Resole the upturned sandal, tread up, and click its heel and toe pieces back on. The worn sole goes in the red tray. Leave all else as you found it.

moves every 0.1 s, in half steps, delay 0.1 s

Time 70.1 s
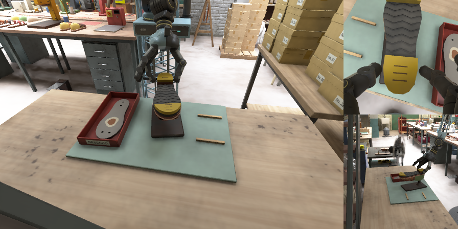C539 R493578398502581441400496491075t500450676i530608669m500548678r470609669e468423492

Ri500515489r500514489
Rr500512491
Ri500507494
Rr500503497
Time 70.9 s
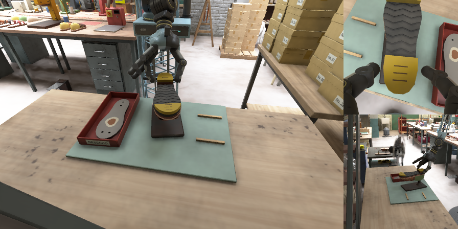C539 R493577398502581441400496491077t500449676i530624657m500549678r470621660e468422493

R500460500r500505496
R498452501r500503497
R493456500
R473472498r500505496
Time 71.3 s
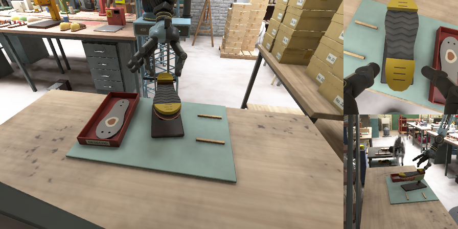C539 R493569398502581441400496491077t500449676i530625657m500549678r470620661e471418500

R455486497r500505496
R442498496497500500500
R446504495
R465512497
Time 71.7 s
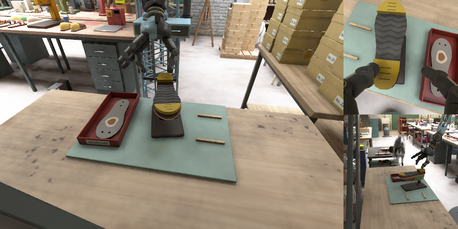C539 R482568397502580440400496491077t500449676i530625657m500549678r470625657e464417502

R484516499
R496520501
R498522501
R497524500
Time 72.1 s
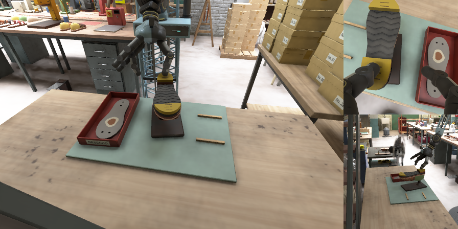C539 R481571397503580440400496491077t500449676i530625657m500549678r470625657e460419499

R497530500
R497536500t500499500
R497542500
R497542500
